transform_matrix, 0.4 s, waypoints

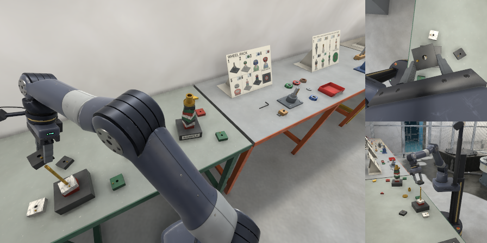R 413 490 271, -27 36 -89, 81 59 0, 54. Base. Camera 20 135 705, 69 -18 -70, -25 -97 0
matrix: -0.523 0.810 -0.265 0.413 0.723 0.586 0.365 0.490 0.451 -0.001 -0.892 0.271; gripper: 0.054
base: 0.000 0.000 0.000

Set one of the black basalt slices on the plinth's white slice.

matrix: -0.596 0.743 -0.305 0.409 0.663 0.670 0.335 0.498 0.453 -0.002 -0.891 0.156; gripper: 0.044
